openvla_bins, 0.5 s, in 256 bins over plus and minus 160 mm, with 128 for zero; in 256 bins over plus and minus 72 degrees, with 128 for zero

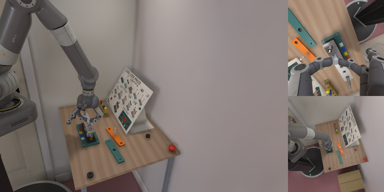R -313 141 1052, -13 88 45, -99 -14 -2, 13, tips 0 -21 158, 30 99 175, 0 15 159, -30 94 176. Base. Camera 1543, 9 -88 -46

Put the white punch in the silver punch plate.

126 145 137 128 128 128 0 128 127 128 128 128 128 128 130 129 128 128 128 128 128 128
